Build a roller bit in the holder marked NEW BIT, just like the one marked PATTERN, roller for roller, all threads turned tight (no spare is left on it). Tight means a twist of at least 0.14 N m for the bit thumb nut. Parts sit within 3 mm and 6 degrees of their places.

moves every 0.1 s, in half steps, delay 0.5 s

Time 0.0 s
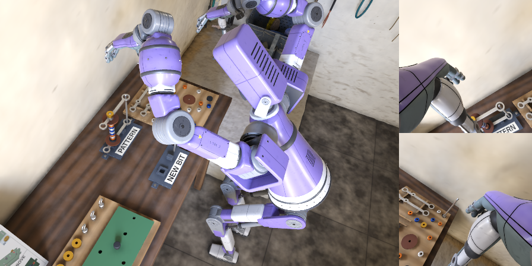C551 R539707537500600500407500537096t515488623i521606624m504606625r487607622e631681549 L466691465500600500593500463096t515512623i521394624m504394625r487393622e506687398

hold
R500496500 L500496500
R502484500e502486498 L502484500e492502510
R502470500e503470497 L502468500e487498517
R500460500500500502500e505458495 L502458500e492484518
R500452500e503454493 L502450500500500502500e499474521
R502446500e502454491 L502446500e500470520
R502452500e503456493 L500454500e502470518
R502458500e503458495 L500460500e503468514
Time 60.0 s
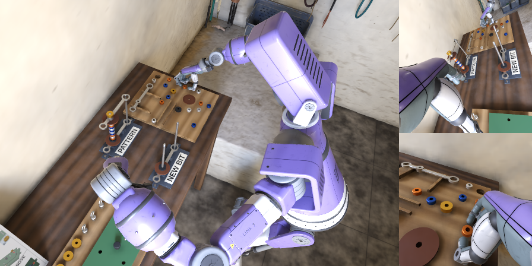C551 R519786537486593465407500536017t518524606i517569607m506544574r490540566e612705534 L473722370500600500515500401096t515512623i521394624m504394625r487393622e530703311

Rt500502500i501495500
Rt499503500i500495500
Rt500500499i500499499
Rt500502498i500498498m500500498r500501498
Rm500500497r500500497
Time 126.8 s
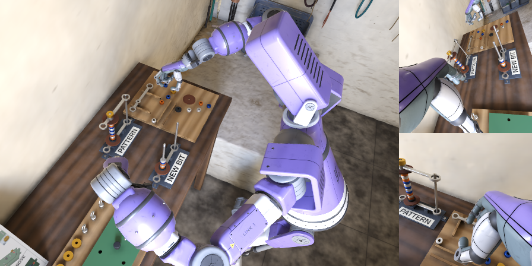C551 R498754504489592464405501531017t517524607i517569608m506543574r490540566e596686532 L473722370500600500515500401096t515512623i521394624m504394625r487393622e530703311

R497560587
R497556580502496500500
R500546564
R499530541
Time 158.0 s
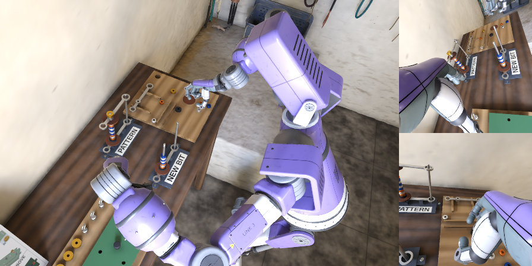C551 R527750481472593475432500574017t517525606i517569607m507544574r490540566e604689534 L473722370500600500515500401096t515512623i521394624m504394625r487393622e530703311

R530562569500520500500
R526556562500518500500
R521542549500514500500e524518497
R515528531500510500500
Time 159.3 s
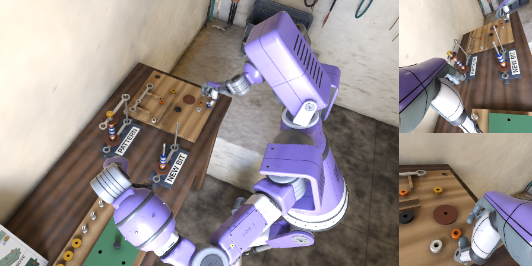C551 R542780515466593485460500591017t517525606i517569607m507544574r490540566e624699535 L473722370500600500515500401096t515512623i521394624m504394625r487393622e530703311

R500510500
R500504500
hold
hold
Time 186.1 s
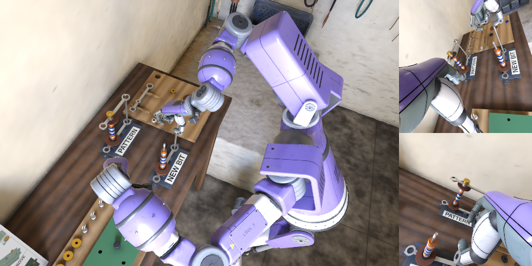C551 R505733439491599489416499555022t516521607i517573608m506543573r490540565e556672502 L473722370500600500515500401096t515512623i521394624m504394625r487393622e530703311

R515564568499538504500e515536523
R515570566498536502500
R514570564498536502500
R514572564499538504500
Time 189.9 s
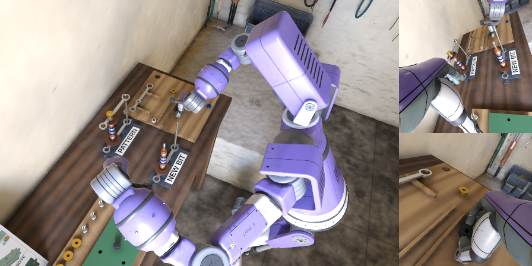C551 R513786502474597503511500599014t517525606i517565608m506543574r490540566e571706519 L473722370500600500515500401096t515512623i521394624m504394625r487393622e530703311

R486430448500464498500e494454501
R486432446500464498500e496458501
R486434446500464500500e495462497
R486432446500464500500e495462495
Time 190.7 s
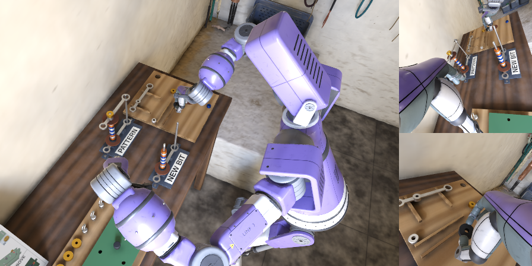C551 R509764488475597495481500598012t518527607i517565608m506543568r490541560e571693521 L473722370500600500515500401096t515512623i521394624m504394625r487393622e530703311

R488448437500464500500e489470486
R491460432500464500500e483476481
R493468424500464500500
R496482419500464500500
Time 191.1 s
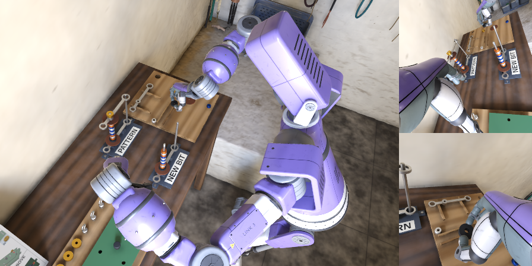C551 R506749476477597489454500589012t518527607i517565608m506543568r490541560e570684519 L473722370500600500515500401096t515512623i521394624m504394625r487393622e530703311

R496490411498462500500
R500500408498464500500e465496463
R499502406500464500500e462494457
R496504407500468500500e461498455
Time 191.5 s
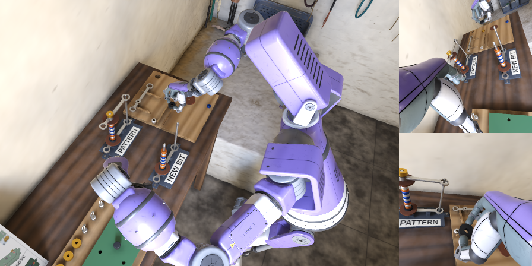C551 R504738461481597483432499573012t518527607i517565608m506543568r490541560e566679515 L473722370500600500515500401096t515512623i521394624m504394625r487393622e530703311

R491510412498476498500e460506450
R486510427498486500500
R486510446500492500500
R491506469
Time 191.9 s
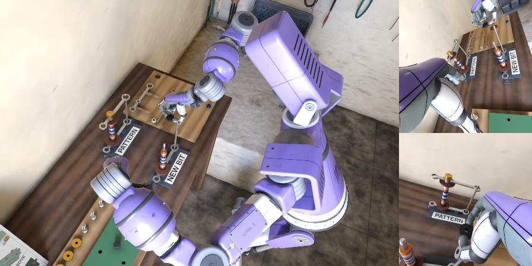C551 R504737441486597478414500551012t518527607i517565608m506543568r490541560e558678507 L473722370500600500515500401096t515512623i521394624m504394625r487393622e530703311

R495502489
hold
hold
Rt499501498
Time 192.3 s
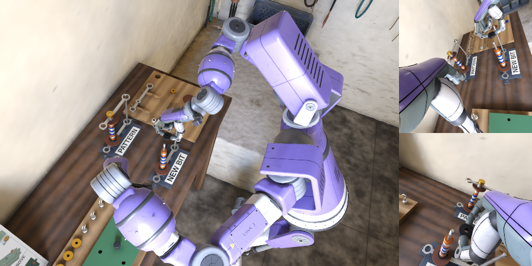C551 R502739424491597476407500537012t518527607i517565608m506543568r490541560e550679496 L473722370500600500515500401096t515512623i521394624m504394625r487393622e530703311

R500502500
R500504500
R500508502
R498512502
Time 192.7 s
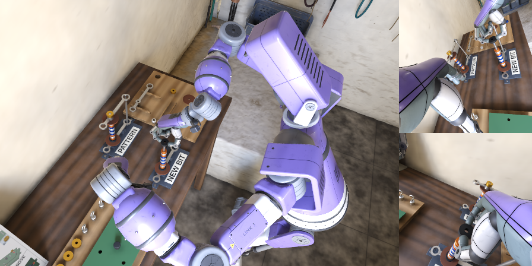C551 R501739421491597476407500536012t518527607i517565608m506543568r490541560e549680495 L473722370500600500515500401096t515512623i521394624m504394625r487393622e530703311

R498510500
hold
hold
hold
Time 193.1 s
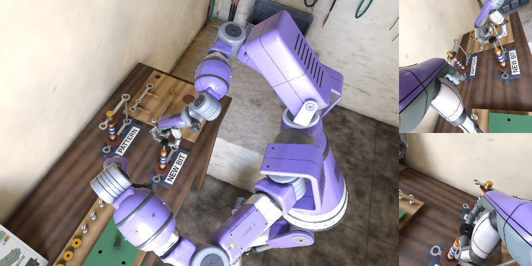C551 R501740421491597476407500536012t517527606i517565608m506543568r490541560e549680495 L473722370500600500515500401096t515512623i521394624m504394625r487393622e530703311

R502512500
R502524500
R500530500
R498530500e495514495
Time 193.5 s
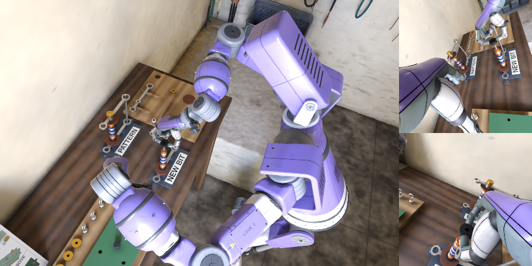C551 R500741421491597476407500536012t517527606i517565608m506543568r490541560e549681495 L473722370500600500515500401096t515512623i521394624m504394625r487393622e530703311

R500528500e498512498
R500522500e498512498
R500512500e500506500
hold
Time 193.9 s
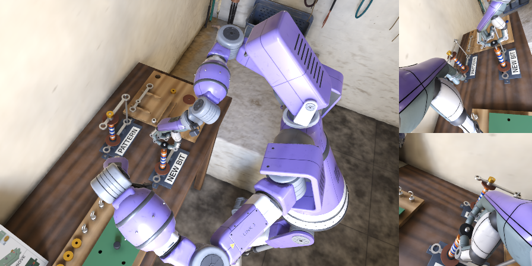C551 R501746421491597476407500536012t517527606i517565608m506543568r490541560e549684495 L473722370500600500515500401096t515512623i521394624m504394625r487393622e530703311

hold
hold
hold
hold
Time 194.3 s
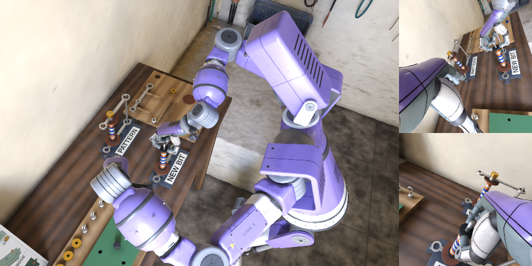C551 R501750421491597476407500536012t517527606i517565608m506543568r490541560e548686494 L473722370500600500515500401096t515512623i521394624m504394625r487393622e530703311

Rt499501500
Rt500499503i500501505m500500501
Rt502490513i498514515m500500502r500500501
Rt496475518i496531517m500500504r500500503
Rt499467513i499535508m500500505r500499504
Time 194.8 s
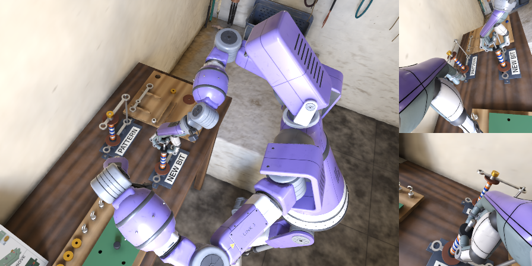C551 R501750421491597476407500536012t517527606i517565608m506543568r490541560e548686494 L473722370500600500515500401096t515512623i521394624m504394625r487393622e530703311

Rt498474504m500500504r500499504
Rt500486499i501510498
Rt499494498
hold
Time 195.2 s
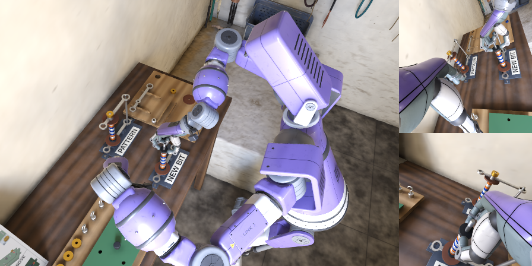C551 R501750421491597476407500536023t518521615i516575620m506543569r490541561e548686495 L473722370500600500515500401096t515512623i521394624m504394625r487393622e530703311

hold
R500480500t500507501i500497501
R500456500t500514502i500492502
R500428500t500517501i500489501e510454506
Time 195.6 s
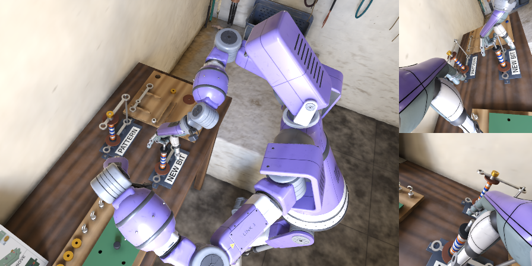C551 R501750421491597476407500536070t515490624i515606624m506543574r490540565e548686494 L473722370500600500515500401096t515512623i521394624m504394625r487393622e530703311

R501412506t500513500i500488500e514446509
R507424531498500500500t500512500i500489500e530454534
R516454564498500500500t500508500i500487500
R522478589498500500500i500497500
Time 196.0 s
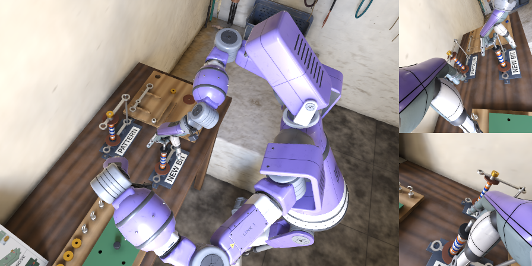C551 R501748421491597476407500536066t515492624i515604624m506543574r490540566e549684495 L473722370500600500515500401096t515512623i521394624m504394625r487393622e530703311

R525494603498500500500t500508500i500497500m500500499r500500499
R526504605496500501500t500501500i500498500m500500501r500500501e584514584
R526506605t500502500i500495500m500500501r500500501e594514579
R527510603498500500500i500495500e595520567
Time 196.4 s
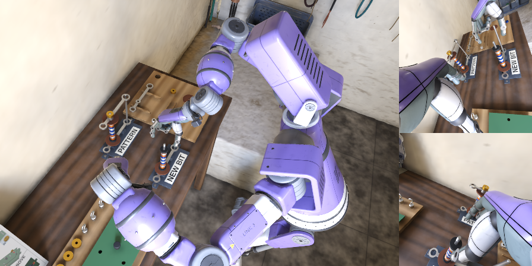C551 R502732426490596475407500536041t515510624i515588625m506543574r490540566e555675502 L473722370500600500515500401096t515512623i521394624m504394625r487393622e530703311

R527518601498500500500i500498500e599522560
R525528601498500500500t500506499i500494499m500500498r500500498
R524538599498500500500t500501500i500498500m500501500r500500499
R523552593496500501500t500505500i500494500m500500498r500500499
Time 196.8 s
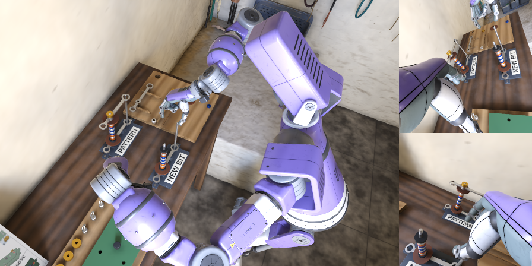C551 R507730448489596473407500536032t515516624i515582625m506543574r490540566e574678521 L473722370500600500515500401096t515512623i521394624m504394625r487393622e530703311

R521560585t500497500i500501500m500500501r500500501
R521564585498502500500t500497500i500502500
R521564583497500503500
R521566585
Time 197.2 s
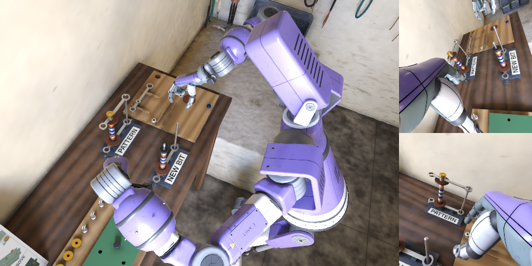C551 R513735470489595472407500536026t515519624i515576625m506543574r490540565e596685532 L473722370500600500515500401096t515512623i521394624m504394625r487393622e530703311

R521564583498500500500
R521566585496502501500
R519564584
R520562582498500500500
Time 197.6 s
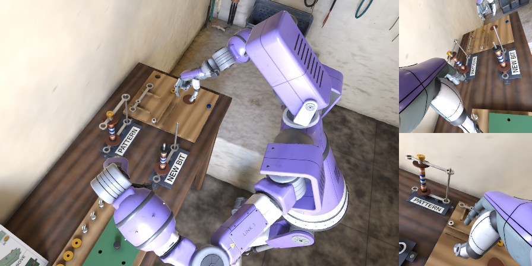C551 R518748489488594469407500537028t515517624i515577625m506543574r490540566e613692535 L473722370500600500515500401096t515512623i521394624m504394625r487393622e530703311

R519558576498500500500e508502500
R513542557498500502500
R509526539
R506514519
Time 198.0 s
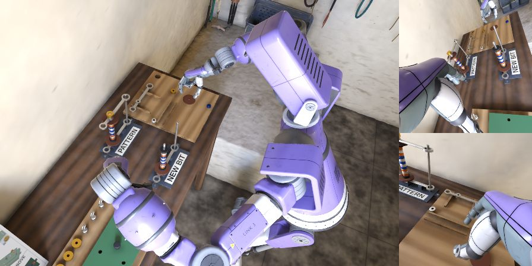C551 R523763508487593467407500536029t515516624i515577625m506543574r490540566e622696535 L473722370500600500515500401096t515512623i521394624m504394625r487393622e530703311

hold
hold
hold
hold
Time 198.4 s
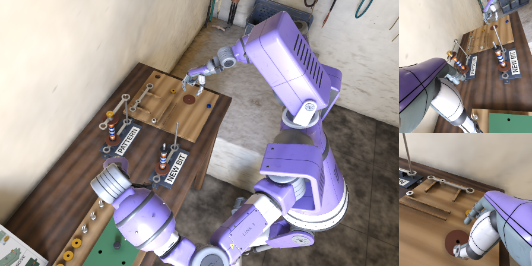C551 R526773522486593465407500536029t515516624i515577625m506543574r490540566e623696535 L473722370500600500515500401096t515512623i521394624m504394625r487393622e530703311

R495510485
R490520474
R491526477
R495526485
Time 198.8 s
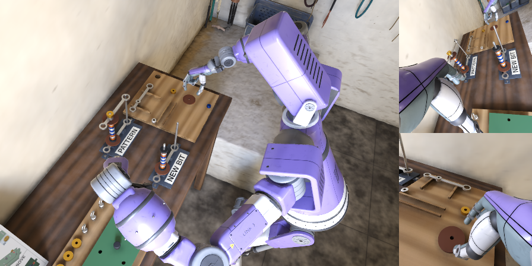C551 R527775524486593465407500536029t515516624i515577625m506543574r490540566e623697535 L473722370500600500515500401096t515512623i521394624m504394625r487393622e530703311

R498520492
R500510498
R500504502
hold
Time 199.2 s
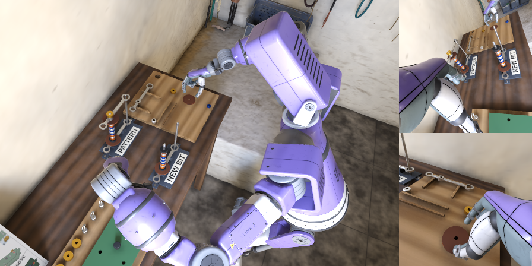C551 R525777520486593465407500536029t515516624i515577625m506543574r490540566e620698535 L473722370500600500515500401096t515512623i521394624m504394625r487393622e530703311

hold
Rt500503500i500498500
Rt500505500i500496500
Rt500505500i500496500
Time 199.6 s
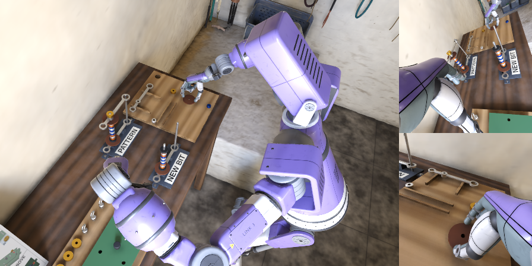C551 R525781519486593465407500536029t515516624i515577625m506543574r490540566e618699535 L473722370500600500515500401096t515512623i521394624m504394625r487393622e530703311

Rt500504500i500495500
Rt500504500i500496500
Rt499500500i500499500
Rt500505499i501495499m500500499r500500499
Rt500508498i501492498m500500497r500500497
R500498500
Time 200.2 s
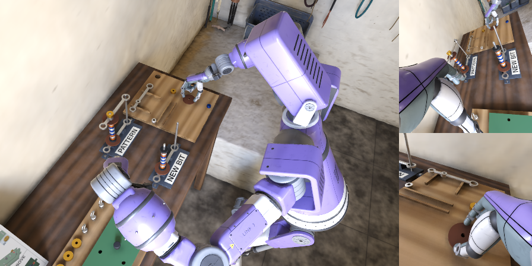C551 R525781519486593465407500536023t516520624i515574625m506543574r490540566e618699535 L473722370500600500515500401096t515512623i521394624m504394625r487393622e530703311

R500482498t500507499i500493499m500500497r500500497
R496462493t500504500i500496500m500500497r500500497
R490446472m500500497
R480438447m500500497r500501498
R475434432
R473434424e471484500
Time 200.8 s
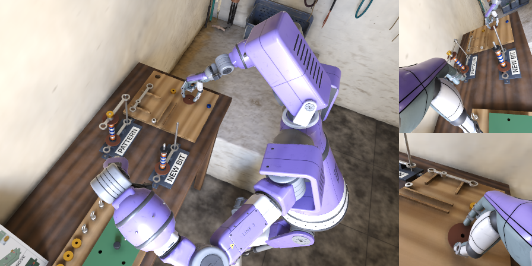C551 R525781519486593465407500536023t515520624i516574625m506543572r490540563e619698535 L473722370500600500515500401096t515512623i521394624m504394625r487393622e530703311

R472436422t500505499i500495499
R472436420t500506499i500494499
R474440422498500498500t500507499i501493499m500501498r500501499
R472438422t500508499i501492499r500501498
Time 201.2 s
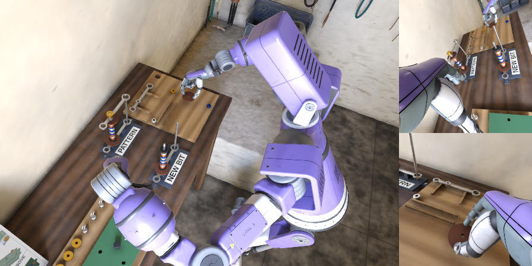C551 R522768511486593466407500536023t515521625i515573626m506544568r490541560e619696535 L473722370500600500515500401096t515512623i521394624m504394625r487393622e530703311

R472436422m500501497r500501498e439474491
R472438422r499501498e433468486
R474442420m500500498r499501498e428470479
R476446413t500507499i500493499e424468474
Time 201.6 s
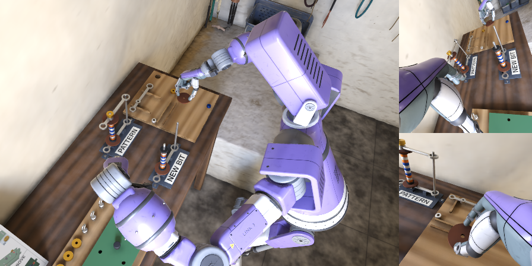C551 R516754494486593465407500537023t515520624i515573625m506544567r490541560e610693535 L473722370500600500515500401096t515512623i521394624m504394625r487393622e530703311

R481458408
R483470403t501508498i501492498
R488482398
R491492397e416482447
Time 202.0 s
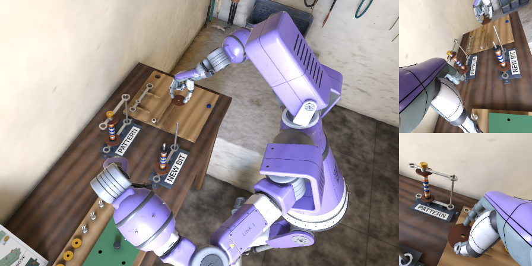C551 R510740477486593465407500537024t515521625i515573626m506545564r490543557e596687532 L473722370500600500515500401096t515512623i521394624m504394625r487393622e530703311

R495498395
R494502399
R489506406t500507499i501494499
R486510417t500508499i501493499e438500434
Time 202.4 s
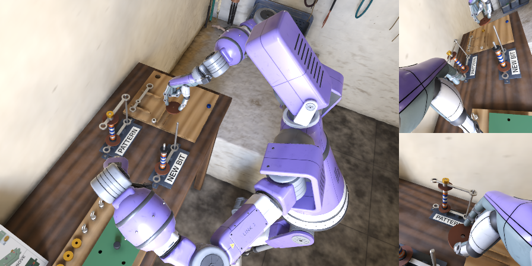C551 R506732456486593465407500537024t515520624i515573625m506545563r489543556e578682524 L473722370500600500515500401096t515512623i521394624m504394625r487393622e530703311

R485510440i500492499e457496446
R487508460t500506499i500495499
R494504481t500505499i500496499m500500501r500499501
R499504496t500504499m500500503r501499502
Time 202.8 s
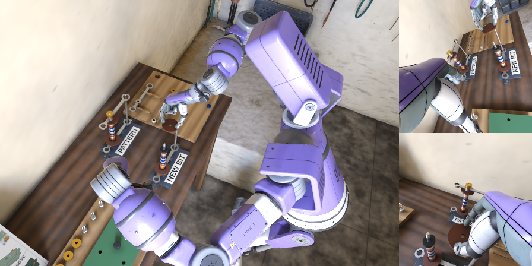C551 R504732434487593465407500537024t515520624i515573625m506545563r489543556e560681510 L473722370500600500515500401096t515512623i521394624m504394625r487393622e530703311

Rr501499503
Rm500499503
Rr500499502
R500502500
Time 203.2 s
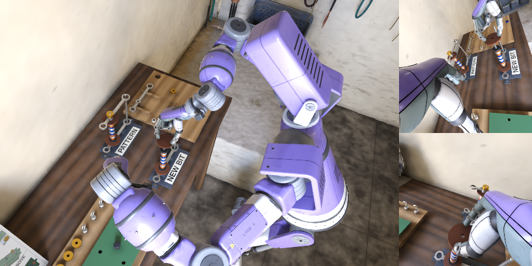C551 R501734422487593465407500536024t515520624i515573625m506545563r489543556e553680501 L473722370500600500515500401096t515512623i521394624m504394625r487393622e530703311

R500506500
R500510500
R500510500
R500506500
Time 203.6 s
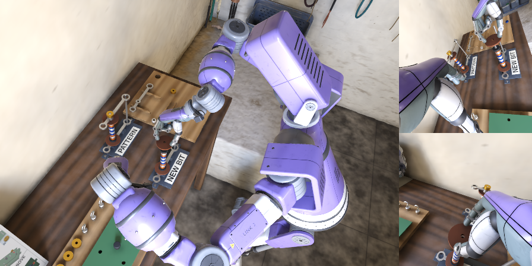C551 R501734422486593465407500537024t515520624i515573625m506544567r490542559e553681501 L473722370500600500515500401096t515512623i521394624m504394625r487393622e530703311

hold
hold
R500514500
R500528500
